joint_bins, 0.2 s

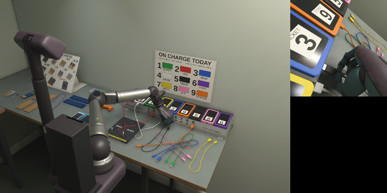R joints -39 80 -85 79 50 69 62, 610 -106 842, 1 4 -100, -8 -100 -4, 0, tips 17 38 107, 20 51 108, 7 45 63, -10 43 56, -22 42 51. Torso joints 595. Base. Camera -618 -636 1802, 76 43 -49, 49 -87 0

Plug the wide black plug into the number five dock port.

131 128 129 122 127 131 131 0 128 128 128 128 128 128 128 128 128 128 128 128 128 128 128 128 128 128 128
